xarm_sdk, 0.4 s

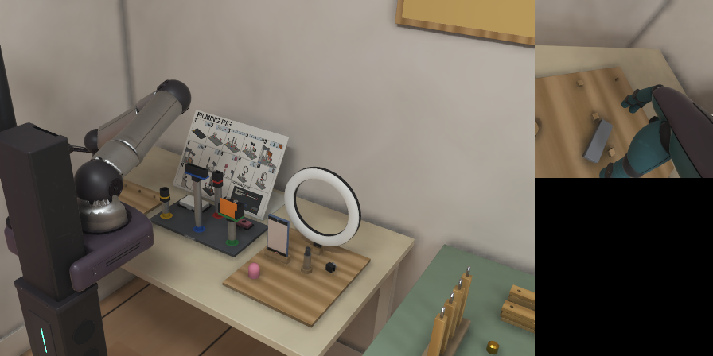R 403 420 833, 0 -1 -100, 79 61 -1, 89, tips 15 -6 124, 23 99 126, 6 98 125, -10 40 66, -21 39 59. Base. Camera -679 -1016 1781, 72 50 -47, 58 -81 2
arm.set_servo_cartesian([402.9, 419.9, 833.1, -179.6, 0.3, 127.9])
arm.set_gripper_position(790)
arm.move_thumb(14.7, -5.6, 124.4)
arm.move_index(23.5, 98.7, 125.7)
arm.move_middle(6.4, 98.5, 125.1)
arm.move_ring(-9.9, 39.9, 65.6)
arm.move_little(-21.4, 39.0, 59.3)
base.move(0.0, 0.0, 0.0)

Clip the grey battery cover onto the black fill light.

arm.set_servo_cartesian([402.2, 424.2, 798.7, -179.7, 0.2, 128.2])
arm.set_gripper_position(788)
arm.move_thumb(14.7, -5.5, 124.4)
arm.move_index(23.4, 99.2, 125.4)
arm.move_middle(6.4, 98.7, 125.1)
arm.move_ring(-9.9, 39.9, 64.8)
arm.move_little(-20.9, 39.1, 59.1)
base.move(0.1, 0.0, 0.0)
